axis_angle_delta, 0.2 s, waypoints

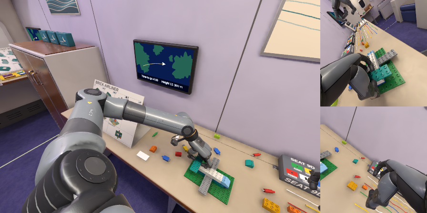R 517 -140 982, 0 0 -100, 98 18 0, 25, tips 17 18 107, 27 75 109, 6 44 75, -13 40 66. L 484 182 832, 0 0 -100, -25 97 0, 15, tips 17 -25 105, 26 -68 107, 6 -44 71, -13 -41 64. Base. Head 45 35. Camera 111 62 1394, 58 58 -57, 71 -71 0

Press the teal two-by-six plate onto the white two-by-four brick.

right position: 0.1 0.0 0.0; rotation: -0.20 0.20 -0.96 0.7; gripper: 2.6; thumb: 0.0 0.0 0.0; index: 0.0 0.0 0.0; middle: 0.0 0.0 0.0; ring: 0.0 0.0 0.0
left position: -0.3 0.0 -1.2; rotation: -0.07 0.95 0.29 0.2; gripper: 1.6; thumb: 0.0 0.0 0.2; index: 0.0 0.0 0.1; middle: 0.0 0.0 0.0; ring: 0.0 0.1 0.1
base: 0.0 0.0 0.0
